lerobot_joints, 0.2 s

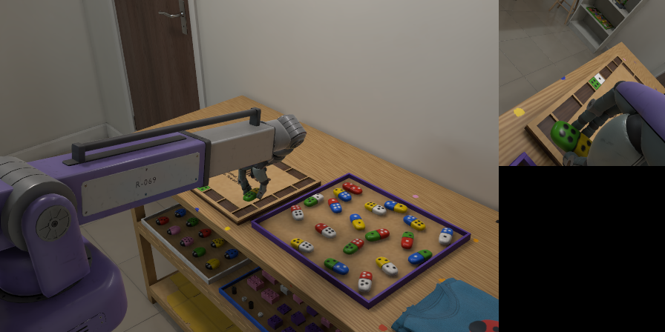R joints -6 78 189 37 -82 -99, 668 178 84, -1 0 -100, -15 99 0, 24, tips 15 27 122, 23 66 123, 6 66 123, -8 28 65, -17 31 57. Torso joints 688. Base. Camera -158 -793 883, 56 67 -49, 74 -67 -6
{"j1.pos": -6.1, "j2.pos": 77.7, "j3.pos": 188.9, "j4.pos": 37.5, "j5.pos": -82.0, "j6.pos": -99.3, "grip.pos": 26, "thumb_x.pos": 15.4, "thumb_y.pos": 26.9, "thumb_z.pos": 121.6, "index_x.pos": 23.4, "index_y.pos": 66.2, "index_z.pos": 122.6, "middle_x.pos": 6.4, "middle_y.pos": 66.3, "middle_z.pos": 122.9, "ring_x.pos": -8.0, "ring_y.pos": 28.2, "ring_z.pos": 65.0, "little_x.pos": -16.9, "little_y.pos": 30.9, "little_z.pos": 56.6, "t1.pos": 688.0, "forward.pos": 0.0, "left.pos": 0.0, "turn_left.pos": 0.0}

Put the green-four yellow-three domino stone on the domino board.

{"j1.pos": -8.8, "j2.pos": 76.9, "j3.pos": 149.1, "j4.pos": 37.6, "j5.pos": -66.8, "j6.pos": -81.0, "grip.pos": 11, "thumb_x.pos": 16.1, "thumb_y.pos": 38.9, "thumb_z.pos": 118.1, "index_x.pos": 22.7, "index_y.pos": 60.6, "index_z.pos": 121.4, "middle_x.pos": 6.0, "middle_y.pos": 59.7, "middle_z.pos": 120.8, "ring_x.pos": -8.1, "ring_y.pos": 28.2, "ring_z.pos": 63.6, "little_x.pos": -16.0, "little_y.pos": 30.2, "little_z.pos": 57.6, "t1.pos": 688.1, "forward.pos": 0.0, "left.pos": 0.0, "turn_left.pos": 0.0}
